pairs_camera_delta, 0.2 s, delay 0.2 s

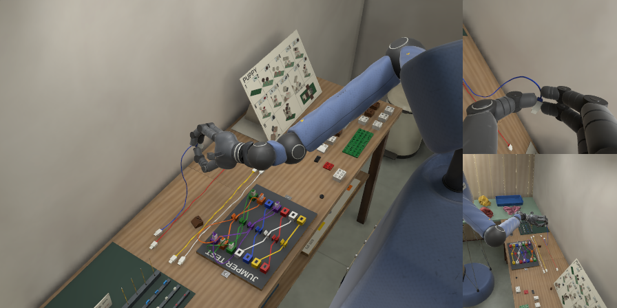R -110 -27 1658, -73 -13 67, -1 -98 -20, 5, tips 0 -17 159, 15 10 160, -15 13 162. Base. Camera 1445, -1 -72 -69

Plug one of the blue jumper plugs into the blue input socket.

position x=+10 y=+33 z=-28 rotation rx=-1.0 ry=-3.7 rz=+6.3 grip=-4 thumb thumb_x=+0 thumb_y=+3 thumb_z=-1 index index_x=+0 index_y=+0 index_z=-1 middle middle_x=+0 middle_y=-4 middle_z=-2 | base forward=+0 left=+0 turn_left=+0.0
